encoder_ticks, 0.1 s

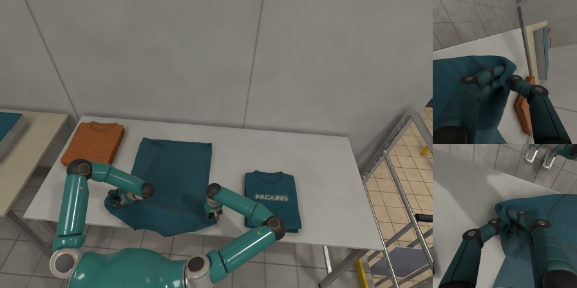R joints 99 86 -71 123 95 -83 -49, 431 -260 38, -2 0 -100, -34 94 0, 0, tips 0 -4 145, 12 9 147, -12 9 146. L joints 146 41 -125 112 -76 104 154, 434 246 115, 1 85 -52, 35 48 80, 0, tips 0 5 145, 12 -7 146, -12 -9 145. Torso joints 374. Base. Camera -235 -281 1332, 67 2 -74, 8 -100 4
3179,3025,1239,3451,3125,1103,1492,0,0,-4,145,12,9,147,-12,9,146,3707,2512,630,3327,1182,3235,3795,0,0,5,145,12,-7,146,-12,-9,145,374,0,0,2048

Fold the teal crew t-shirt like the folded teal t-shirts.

3176,3024,1238,3450,3123,1105,1491,0,0,25,125,12,-15,134,-12,-13,134,3686,2476,619,3307,1183,3223,3812,0,0,-23,126,12,16,134,-12,11,135,375,0,0,2048
